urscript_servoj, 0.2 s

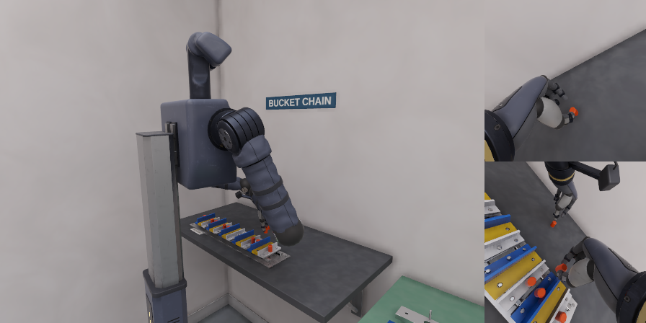R joints 22 12 -72 104 -2 -71 47, 373 88 97, 2 2 -100, 86 51 2, 5, tips 16 32 124, 16 59 125, 7 45 63, -10 43 56, -22 42 51. L joints 10 42 -39 99 11 -50 64, 501 244 66, 7 -18 -98, -98 -22 -3, 16, tips 15 -25 124, 15 -69 125, 7 -43 75, -10 -40 66, -21 -39 59. Torso joints 913. Base. Camera -322 -890 617, 50 85 -18, 86 -51 -2
servoj([0.3759, 0.2138, -1.2539, 1.8105, -0.0402, -1.2324, 0.8159]) # right
rq_move(241) # right
set_thumb([0.016, 0.032, 0.124]) # right
set_index([0.016, 0.059, 0.125]) # right
set_middle([0.007, 0.045, 0.063]) # right
set_ring([-0.010, 0.043, 0.056]) # right
set_little([-0.022, 0.042, 0.051]) # right
servoj([0.1700, 0.7341, -0.6812, 1.7347, 0.1896, -0.8654, 1.1160]) # left
rq_move(211) # left
set_thumb([0.015, -0.025, 0.124]) # left
set_index([0.015, -0.069, 0.125]) # left
set_middle([0.007, -0.043, 0.075]) # left
set_ring([-0.010, -0.040, 0.066]) # left
set_little([-0.021, -0.039, 0.059]) # left
set_torso([0.913])
set_base([0.000, 0.000, 0.0000])

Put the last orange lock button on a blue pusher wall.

servoj([0.2786, 0.0311, -1.3139, 1.7283, -0.2821, -1.3985, 1.0054]) # right
rq_move(255) # right
set_thumb([0.017, 0.046, 0.120]) # right
set_index([0.018, 0.045, 0.120]) # right
set_ring([-0.011, 0.043, 0.056]) # right
servoj([0.2315, 0.6927, -0.7538, 1.7321, 0.0864, -1.0280, 1.0814]) # left
set_ring([-0.010, -0.040, 0.067]) # left
set_little([-0.021, -0.039, 0.060]) # left
set_base([0.000, 0.000, -0.0002])
